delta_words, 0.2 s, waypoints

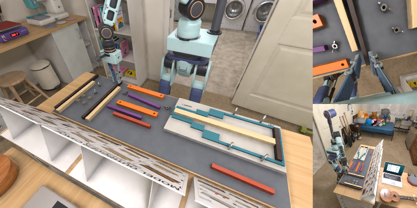R -246 545 766, 0 100 0, -90 0 43, 24. Base. Camera 610, -1 71 71, 100 1 0

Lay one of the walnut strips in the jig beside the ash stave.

R down 7 tipaway 0 B500500500
